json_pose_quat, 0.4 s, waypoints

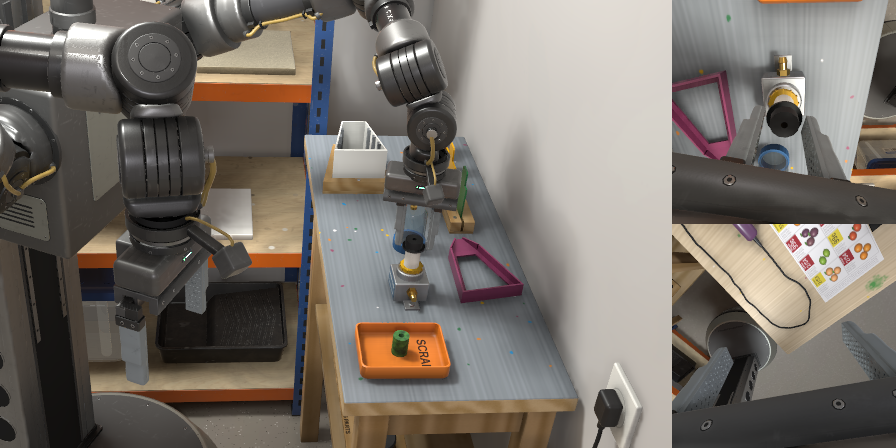R 452 -451 292, 0 0 -100, 0 -100 0, 110. L 574 101 106, 0 0 -100, -98 -19 0, 38. Base. Camera 829 -1091 926, -26 79 -55, 93 35 7
{"right": {"position": [0.452, -0.451, 0.292], "rotation": [0.000, -1.000, 0.000, 0.000], "gripper": 0.110}, "left": {"position": [0.574, 0.101, 0.106], "rotation": [0.001, 0.772, -0.636, 0.000], "gripper": 0.038}, "base": [0.000, 0.000, 0.000]}

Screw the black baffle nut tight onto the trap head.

{"left": {"position": [0.573, 0.101, 0.106], "rotation": [0.001, 0.976, -0.216, 0.000], "gripper": 0.016}}
